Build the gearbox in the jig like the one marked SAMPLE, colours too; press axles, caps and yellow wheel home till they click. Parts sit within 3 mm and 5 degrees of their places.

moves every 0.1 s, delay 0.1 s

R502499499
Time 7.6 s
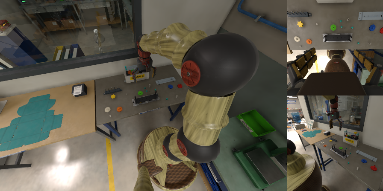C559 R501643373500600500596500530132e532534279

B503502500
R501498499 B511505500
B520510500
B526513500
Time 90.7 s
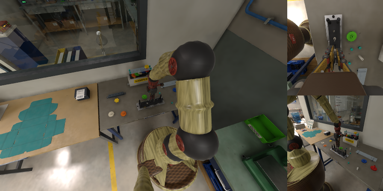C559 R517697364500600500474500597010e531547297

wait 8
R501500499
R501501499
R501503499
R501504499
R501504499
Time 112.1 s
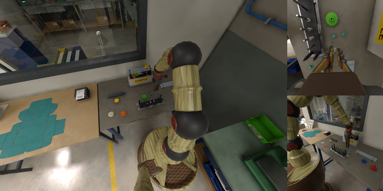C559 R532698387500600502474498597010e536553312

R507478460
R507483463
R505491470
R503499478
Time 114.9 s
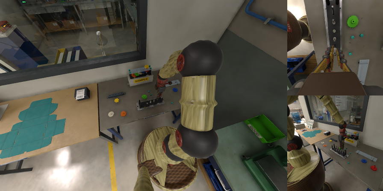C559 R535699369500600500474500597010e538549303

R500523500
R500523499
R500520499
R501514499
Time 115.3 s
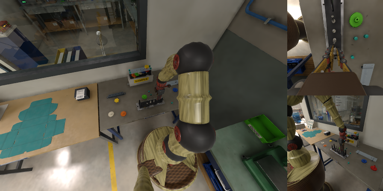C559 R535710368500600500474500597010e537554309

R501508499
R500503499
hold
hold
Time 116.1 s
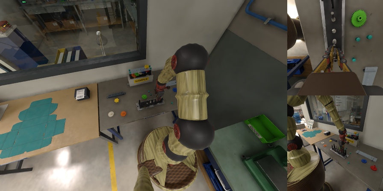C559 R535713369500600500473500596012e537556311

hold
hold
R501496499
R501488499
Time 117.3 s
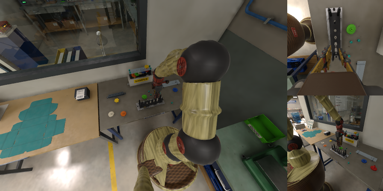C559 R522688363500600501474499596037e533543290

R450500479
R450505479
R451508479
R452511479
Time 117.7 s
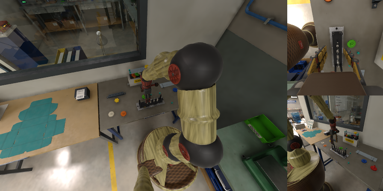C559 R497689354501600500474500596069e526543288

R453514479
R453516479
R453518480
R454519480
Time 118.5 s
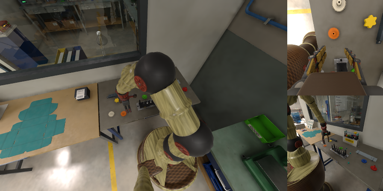C559 R458706338501600500474500597069e503553293

R476520489
R487516493
R496511497
R501505499
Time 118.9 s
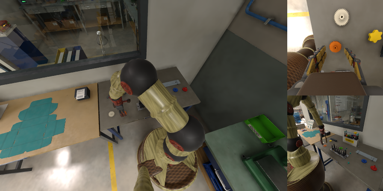C559 R451713335501600500474500596069e496558295

hold
hold
hold
hold
hold
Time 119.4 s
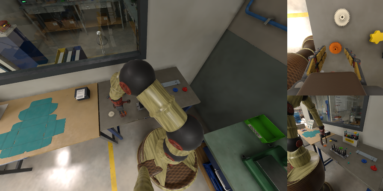C559 R451714335500600500474500596069e496558295

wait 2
R502505500
R502511500
R502514500
R501513500
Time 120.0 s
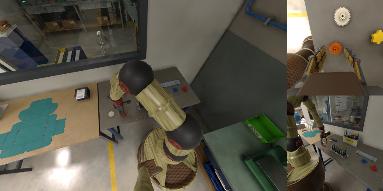C559 R451718335500600500474500596069e494561297

R501510500
R501505499
R502502499
hold
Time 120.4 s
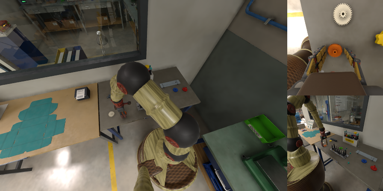C559 R451722335500600500474500596069e492563299

hold
R501498499501500500460
R501498499501500500460
R501498499500500500460
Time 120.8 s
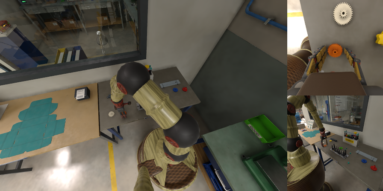C559 R451722335500600501474500596069e492563298

hold
R501498500500500500460
R501498500500500500460
R501498499500500500460
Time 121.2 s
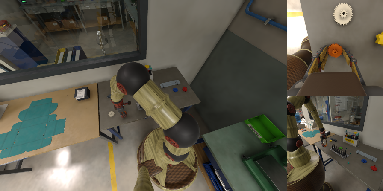C559 R451722335500600500474500596052e492563298

R501499499500500500490
R501499499500500500490
R502499500500500500490
hold
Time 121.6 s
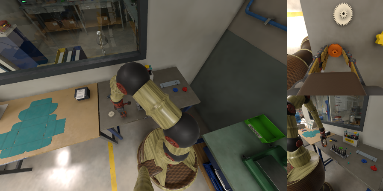C559 R451722335500600500474500596051e492563299

hold
R501499499
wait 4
R503489500
R507479502
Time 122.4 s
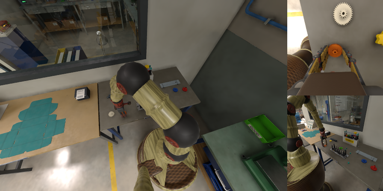C559 R451722335501600500474500596051e493562298

R517469507
R528465512
R536465516
R540469519500500500500
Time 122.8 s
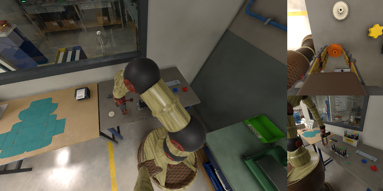C559 R462707340500600500473500596051e505553294

R542472520
R544474521
R545477521
R546480521
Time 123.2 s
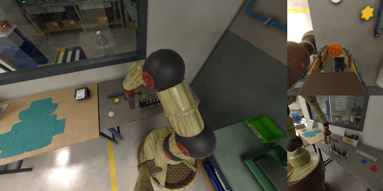C559 R478698348499600500473500596051e517547292

R545485521
R543491520
R535500516
R525508511
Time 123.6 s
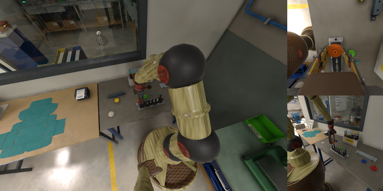C559 R496693357499600500473500596051e525545293

R514511506
R506509502
R502504500
hold
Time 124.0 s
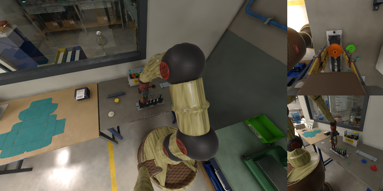C559 R501697359500600500473500596051e525547296

hold
R501499499
hold
hold
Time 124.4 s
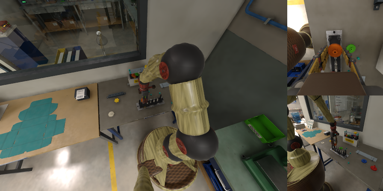C559 R501697359500600500473500596051e525547296

hold
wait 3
R501500499
R501502498
R501503498
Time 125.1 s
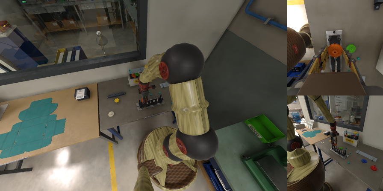C559 R500698359500600500473500596051e524547296

R502503499
R502503500
R501503500
hold
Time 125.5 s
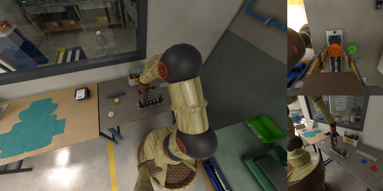C559 R501700359500600500473500596051e524548298

R501499499
hold
hold
R501506499
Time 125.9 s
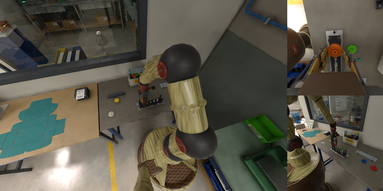C559 R501700359500600500473500596051e524548298

R501515499
R501521500
R501523500
R501522499
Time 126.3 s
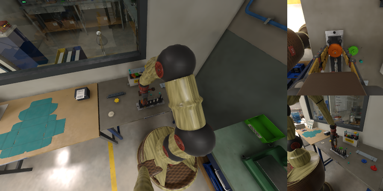C559 R501709359500600500473500596051e522553303

R501520499
R501514499
R501508499
R501503500
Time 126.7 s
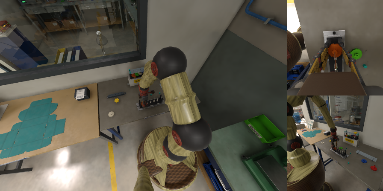C559 R501716359500600500473500596051e520557308

hold
hold
hold
R501498499500500500514
hold
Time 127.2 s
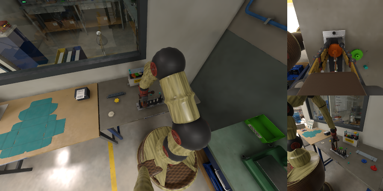C559 R501717359500600500473500596051e520557308

hold
hold
hold
hold
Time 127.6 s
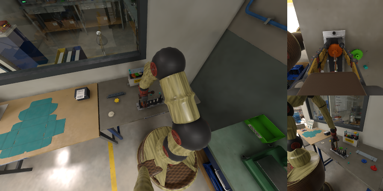C559 R501716359500600500473500596065e520557308

R502497500
R501490500
R501480499
R501470499
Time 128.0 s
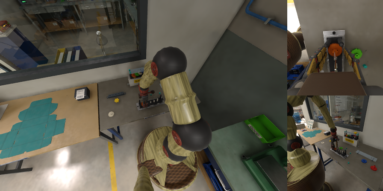C559 R501713358500600500473500596065e521554305

R502464500
R502465504
R502469511499500500504
R502476525
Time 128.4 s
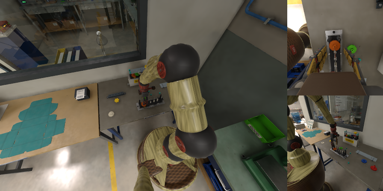C559 R501698361500600500473500596065e524548298

R503483537
R504498540500500500500
R504510537
R503524528
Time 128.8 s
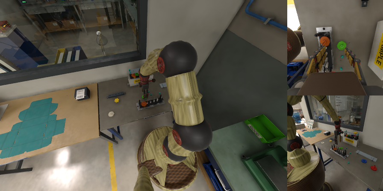C559 R502697377500600499473501596069e524552307

R502532519
R502533510
R502527504
R501518500
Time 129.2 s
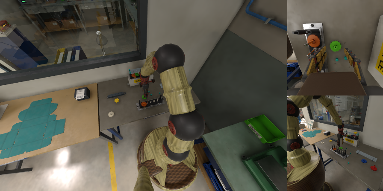C559 R503712383500600499473501596069e522560317

R501511498
R501504499
hold
hold
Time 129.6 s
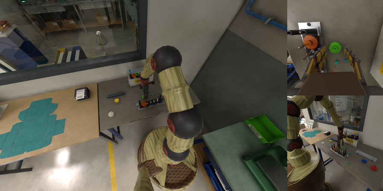C559 R503714383500600500473500596069e521562319

hold
R501505499
R502511500
R502515500
R501514500
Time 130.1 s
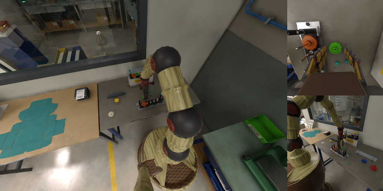C559 R503718383500600500473500596069e521565322

R501510499
R501506498
hold
hold
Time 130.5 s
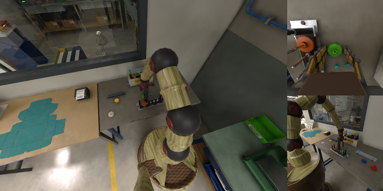C559 R503722383500600500473500596069e520567323

R501498500500500500460
R501499500500500500460
R501499499500500500460
hold
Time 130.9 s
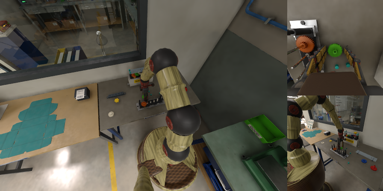C559 R503722383500600500473500596065e520567324

R501498499500500501460
R501498500500500501460
R501498500500500500460
R501499499500500500490
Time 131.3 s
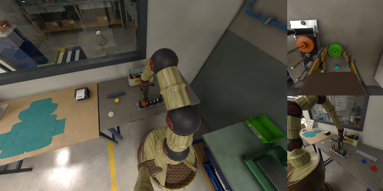C559 R503722383500600500473500596051e520567324

R501499499500500500490
R501498499500500500490
hold
hold
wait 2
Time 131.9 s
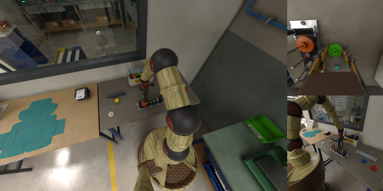C559 R503722383500600500473500596051e520567324

hold
R501489499
R502477499
R502462497
R503453493
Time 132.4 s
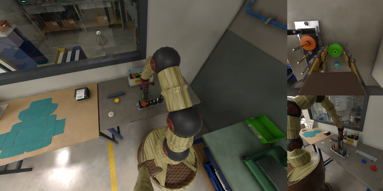C559 R503711382500600501473499596051e522561318

R506451483
R509456473
R512466465
R513477461
